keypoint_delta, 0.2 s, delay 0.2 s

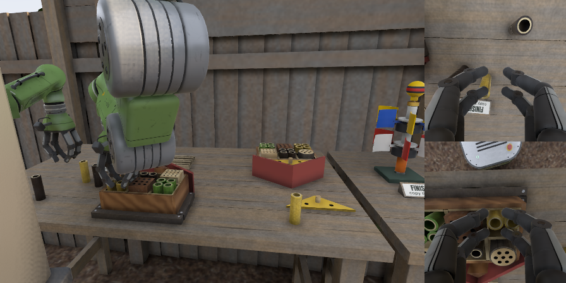R -265 307 669, -1 100 0, -99 -1 16, 19, tips 19 -17 147, 18 18 147, -18 17 147, -18 -18 147. L -505 286 824, 0 100 0, -99 0 16, 22, tips 18 19 147, 18 -19 147, -18 -19 146, -18 19 147. Base. Camera 404, -1 29 96, 100 2 0

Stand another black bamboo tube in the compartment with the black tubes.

R524480508505500500496500501t500498500i500501500m500502500r500499500 L537500504503499500494499501t500500500i500500500m500500500r500500500 B500500500
